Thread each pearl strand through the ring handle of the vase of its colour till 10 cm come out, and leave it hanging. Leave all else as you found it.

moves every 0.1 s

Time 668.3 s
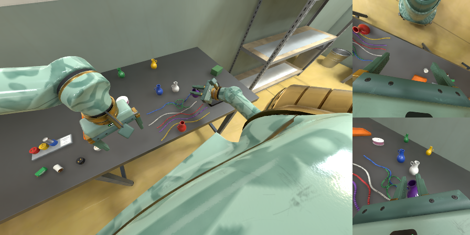C557 R522623376424536553533452581024e596596283 L456592290499600500422499437110e400517249

R494496495508494485500
R495496496508493484500e505493509
R495497496508492484500
R494497496508492485500
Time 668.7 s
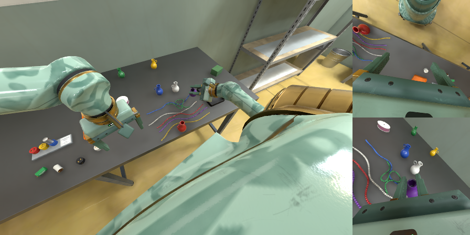C557 R520621374428547551512437577024e598593287 L456592290499600500422499437110e400517249

R494497495508491485500
R494497495508491485500
R495498496508491485500
R494498496507490485500
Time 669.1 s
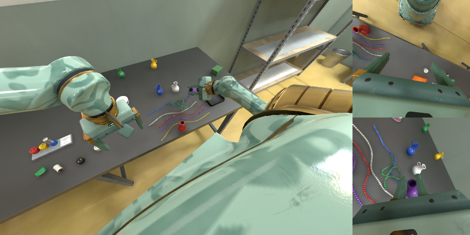C557 R517621373433557547488429569024e600589292 L456592290499600500422499437110e400517249

R494499496507490485500
R494499495507489486500
R495499495506489486500
R495500496506489486500
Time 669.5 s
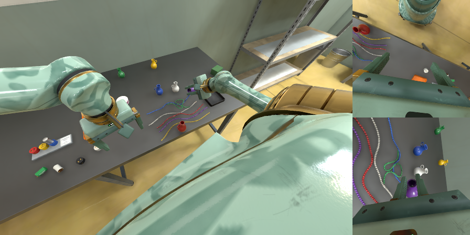C557 R515621371439567543462428558024e601585299 L456592290499600500422499437110e400517249

R495501496506488486500
R495501496505488486500
R495501496505488487500
R495501496505487487500
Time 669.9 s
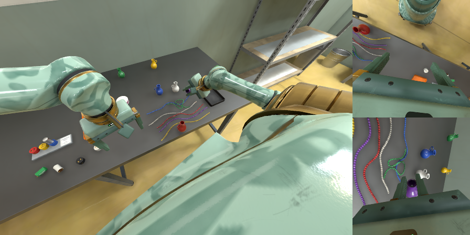C557 R513621370446575538439434544024e601579307 L456592290499600500422499437110e401517249

R495502495504486487500
R495502496504487487500
R495503496504486487500
R495503496504486488500
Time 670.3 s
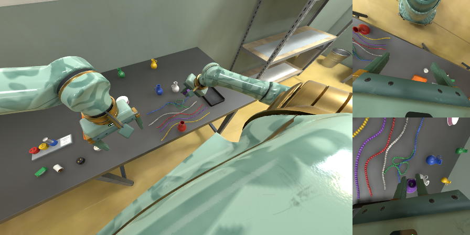C557 R510623368454583533420445526022e598575314 L456592290499600500422499437110e401517249

R496504496503486488500
R497504497502488490500
R498502498
hold
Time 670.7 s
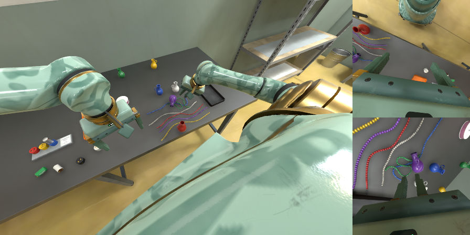C557 R509624367460587529411456511022e595574318 L456592290499600500422499437110e401517249

hold
R500499500500500500500
hold
hold
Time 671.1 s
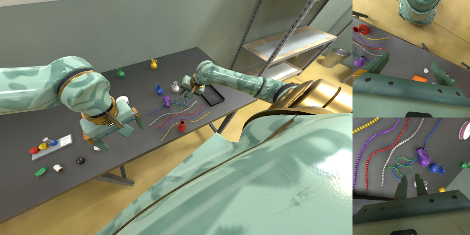C557 R508624367460587528411456511022e595574319 L456592290499600500422499437110e401517249

R500500499
hold
hold
hold
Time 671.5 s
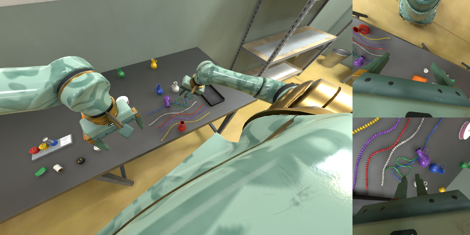C557 R508624367460587528411456511022e595574318 L456592290499600500422499437110e400517249

hold
hold
hold
hold
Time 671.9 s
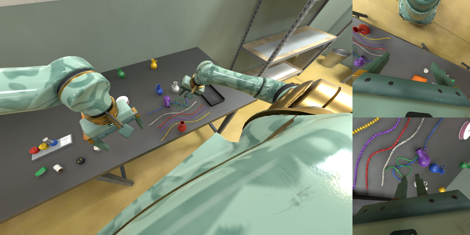C557 R508624367460587528411456511022e595574318 L456592290499600500422499437110e400517249

hold
hold
hold
R495496500505498497540
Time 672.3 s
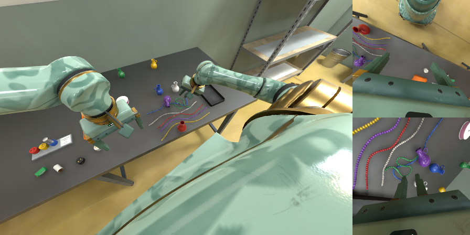C557 R508624367460587528411456511022e595574318 L456592290499600500422499437110e400517249

R488493500511497494540
R483494499514496492540
R481497499514496491512
R480501500514497490500
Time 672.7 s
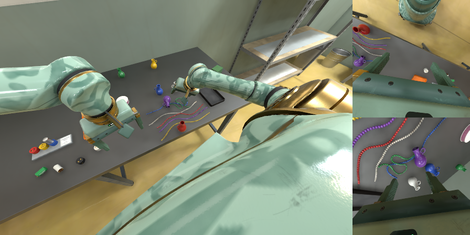C557 R502622367468585541406465498074e588580320 L456592290499600500422499437110e401517249

R480504500514497490500
R480508500513497490500
R480512500513497490500
R481515500512497489500
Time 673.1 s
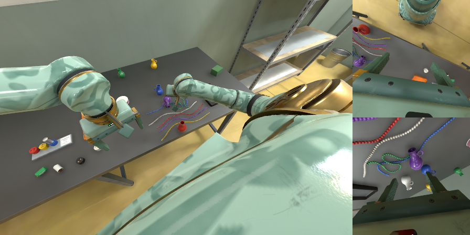C557 R493626367478580556403481489074e576589320 L456592290499600500422499437110e401517249

R483517500512497489500
R486518500511497490500
R489517499509498491500
R494510499505499494500
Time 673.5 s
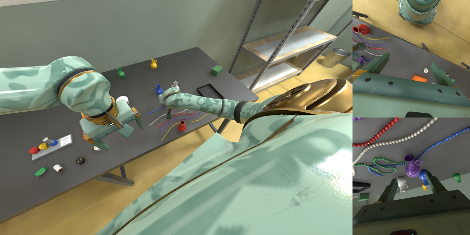C557 R487633367487573567402498483074e566596317 L456592290499600500422499437110e401517249

R498503499
hold
hold
R498506505501500501500
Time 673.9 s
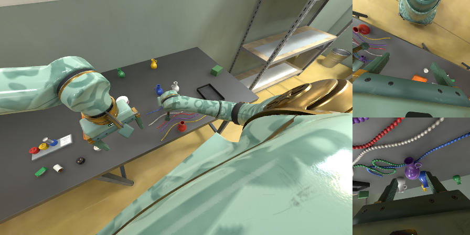C557 R487634367488572568402500482074e565596317 L456592290499600500422499437110e400517249

R496512511502500501500
R495516515502500501500
R496516516e494497506
R497514514e495496506
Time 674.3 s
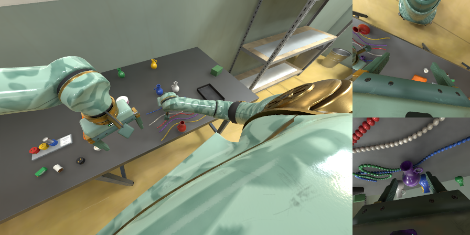C557 R485641374487570570402500483074e562596318 L456592290499600500422499437110e401517249

R499510511
R500505505
R500501501
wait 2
R500500500500500500460
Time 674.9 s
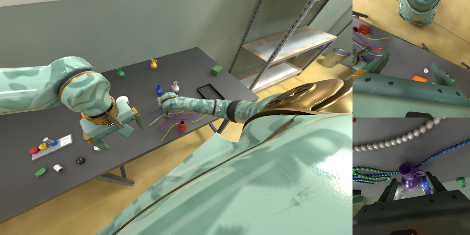C557 R484643376487570570402500482074e561595319 L456592290499600500422499437110e401517249

R500500500500500500460
R500499500500500500460
R500499500500500500460
R500499500500500500490
R500499499501500500490
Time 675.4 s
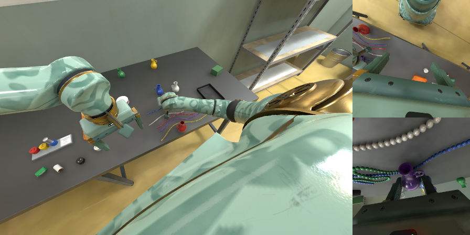C557 R484643376487571570402500482047e561595319 L456592290499600500422499437110e401517249

R501496499501500499490
R501490499501498497500
R502487501501496493500
R504487501501493488500
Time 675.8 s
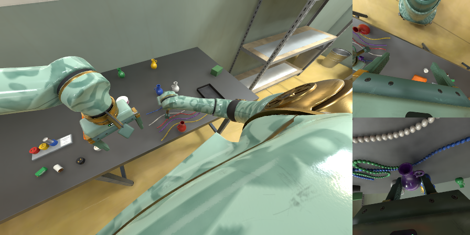C557 R484641376488570570402503480047e561595320 L456592290499600500422499437110e401517249

R505488501502492485500
R505489501502491483500
R506491501502491483500
R507491501501491483500
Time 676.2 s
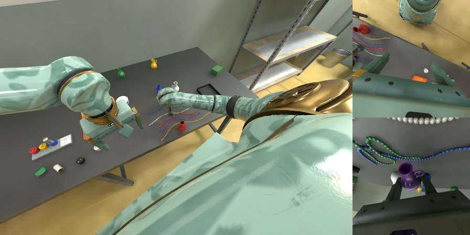C557 R487636376496570571410528467047e560593323 L456592290499600500422499437110e401517249

R508492501501491483500
R509493502501491483500
R509493502500491484500e501491509
R509494502500491484500
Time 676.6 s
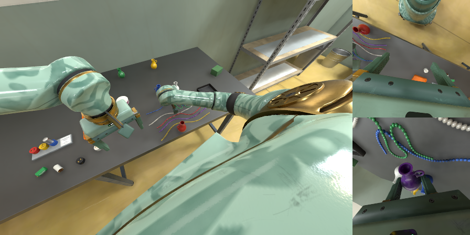C557 R490633377503570572425549456047e560590326 L456592290499600500422499437110e401517249

R510494502499491483500
R511495502499491483500
R511494502499491483500
R511495502499491483500
